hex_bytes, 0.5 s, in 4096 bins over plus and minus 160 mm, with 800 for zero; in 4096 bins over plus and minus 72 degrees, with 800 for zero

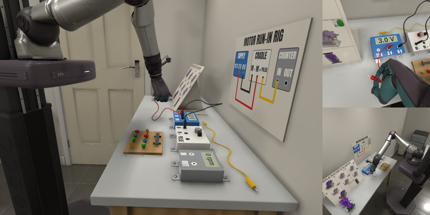R -9 219 897, -25 79 56, 66 56 -50, 0, tips 17 36 105, 19 54 107, 7 45 63, -10 43 56, -22 41 51. Base. Camera 315, 0 28 96, 100 -1 0

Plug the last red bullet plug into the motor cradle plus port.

927665AEB73E6423FFFFF800800800800800800800800800800800800800800800800800800
